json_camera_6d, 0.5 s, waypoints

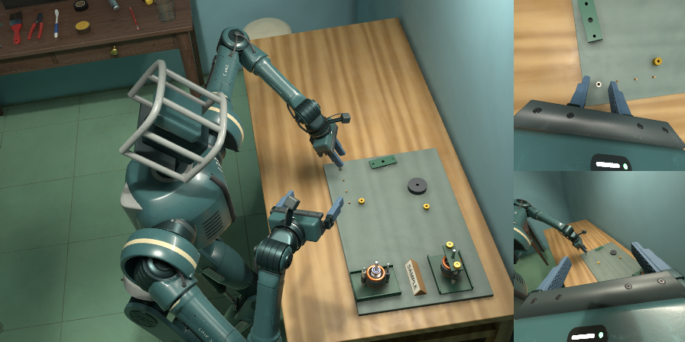R 129 64 1536, 45 -51 73, 87 9 -48, 110. L 255 -41 2098, 52 62 59, -21 76 -62, 35. Base. Camera 1635, -10 -66 -75
{"right": {"position": [0.129, 0.064, 1.536], "rotation": [-0.176, -0.854, -0.490, 0.874, 0.094, -0.478], "gripper": 0.110}, "left": {"position": [0.255, -0.041, 2.098], "rotation": [0.829, -0.201, -0.522, -0.206, 0.757, -0.619], "gripper": 0.035}, "base": [0.000, 0.000, 0.000]}

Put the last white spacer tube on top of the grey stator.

{"right": {"position": [0.129, 0.064, 1.536], "rotation": [-0.176, -0.853, -0.490, 0.874, 0.094, -0.478], "gripper": 0.110}, "left": {"position": [0.255, -0.024, 2.116], "rotation": [0.827, -0.193, -0.527, -0.212, 0.762, -0.612], "gripper": 0.025}, "base": [0.000, 0.000, 0.000]}
